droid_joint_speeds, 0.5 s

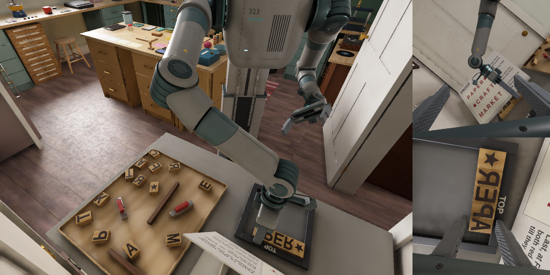R joints 81 12 -113 73 -92 64 -1, 652 -41 872, 0 0 -100, 90 -43 0, 56. L joints -42 13 -4 137 111 -22 36, 360 129 1059, 83 -54 15, -32 -67 -67, 128. Torso joints 848. Base. Camera 968 -223 1530, -75 1 -66, 0 100 2

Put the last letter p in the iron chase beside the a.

[0.06, 0.02, 0.01, 0.06, 0.02, 0.05, 0.01, 0.56, 0.00, 0.00, 0.00, 0.00, 0.00, 0.00, 0.00, 0.00, 0.000, 0.000, 0.000, 0.000]
